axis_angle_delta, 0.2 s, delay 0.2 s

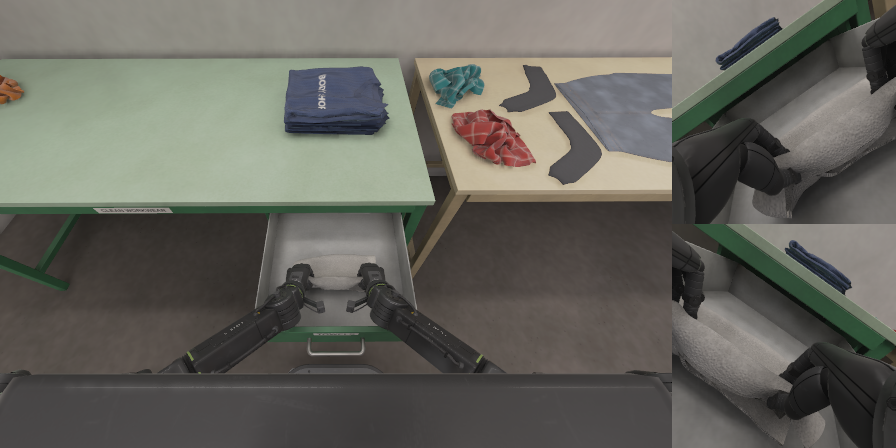R 412 -75 657, 19 17 -97, 98 0 19, 5, tips 14 25 105, 18 43 106, 3 42 106, -11 40 103, -24 40 92. L 410 77 656, 19 -17 -97, -98 0 -19, 6, tips 15 -26 105, 19 -45 106, 7 -45 105, -10 -39 102, -23 -40 92. Base. Head 0 57. Camera 122 0 1411, 54 0 -84, 0 -100 0

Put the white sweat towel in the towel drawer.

right position: -1.5 0.0 -1.3; rotation: -0.01 1.00 0.00 3.1; gripper: 0.0; thumb: 0.4 4.3 -2.4; index: -0.3 -2.4 -1.3; middle: 0.2 -1.3 -0.7; ring: 0.0 -0.1 0.0; little: 0.0 0.0 0.0
left position: -1.4 0.0 -1.3; rotation: -0.01 1.00 0.00 3.4; gripper: 0.0; thumb: 0.4 -4.1 -2.3; index: -0.3 2.5 -1.3; middle: -0.3 1.1 -0.6; ring: 0.1 0.4 -0.2; little: 0.0 0.0 0.0
base: 0.0 0.0 0.0
